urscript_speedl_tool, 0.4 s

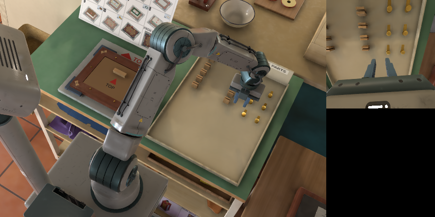R 338 1230 790, -3 100 1, 90 3 -44, 26. Base. Camera 1319, 3 85 52, 100 -4 0

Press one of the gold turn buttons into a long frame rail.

speedl(in_tool([0.005, 0.056, 0.075, -0.04, 0.01, 0.17]), a=5)
rq_move(195)
set_base([0.000, 0.000, 0.000])
